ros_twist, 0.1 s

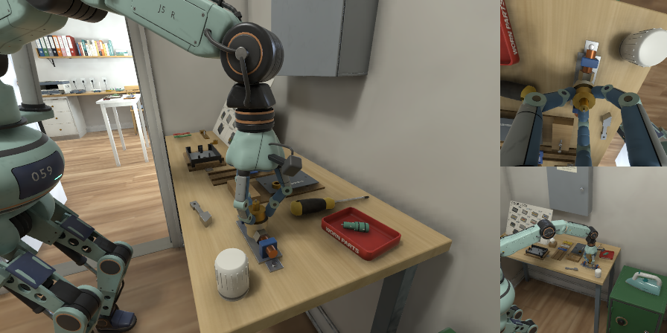R 622 -220 63, -1 -1 -100, -100 -4 1, 27, tips 0 -22 146, 20 10 146, -18 10 145. Camera 622 -576 296, -2 92 -38, 100 1 -3

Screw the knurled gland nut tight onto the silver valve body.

twist: {linear: {x: 0.000, y: 0.000, z: 0.000}, angular: {x: 0.00, y: 0.00, z: -0.17}}
gripper: {position: 0.012}
thumb: {thumb_x: 0.000, thumb_y: 0.000, thumb_z: 0.000}
index: {index_x: 0.000, index_y: 0.000, index_z: 0.000}
middle: {middle_x: 0.000, middle_y: 0.000, middle_z: 0.000}
